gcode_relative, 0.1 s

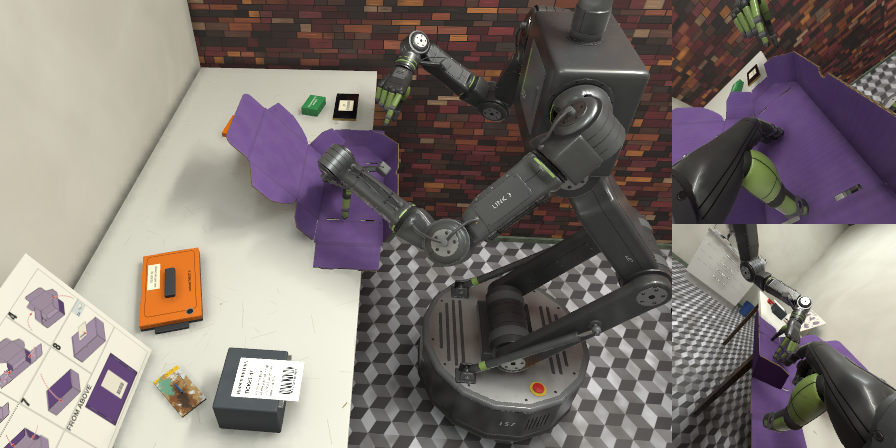R 395 -211 895, 22 37 -90, 22 88 42, 53, tips 15 0 124, 15 93 125, 6 44 74, -10 40 66, -22 39 59. L 493 42 815, 2 -3 -100, -3 100 -3, 96, tips 15 11 122, 21 -105 125, 4 -107 125, -13 -107 122, -28 -104 102. Base. Camera 379 1098 1711, 10 -73 -68, -99 -11 -2

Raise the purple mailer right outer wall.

T1 G91 G1 X-2.1 Y-4.8 Z-2.1 A-1.7 B-1.8 C-0.5 S48.4
T1 M100 (thumb) 0.0 3.0 -2.0
T1 M100 (index) 0.0 -4.0 -5.0
T2 G91 G1 X0.0 Y0.0 Z0.0 A0.0 B0.0 C0.0 S87.1
